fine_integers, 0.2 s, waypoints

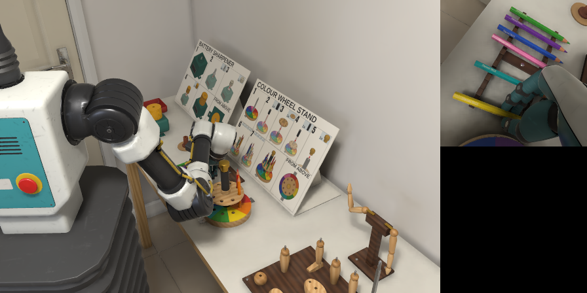R 413 -301 822, -37 4 -93, 82 48 -31, 6, tips 15 35 125, 24 55 126, 7 57 125, -10 40 64, -21 39 57. Base. Camera -733 -423 1746, 83 5 -55, 2 -100 -5
41312,-30128,82182,-14267,-23960,2268,620,1457,3476,12509,2440,5513,12636,651,5680,12549,-971,3999,6413,-2120,3908,5746,0,0,0

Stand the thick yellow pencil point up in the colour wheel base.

40817,-30194,84088,-14534,-24294,2343,0,1500,3819,12403,2385,5273,12565,636,5610,12476,-977,4011,6405,-2097,3905,5729,-4,-10,2
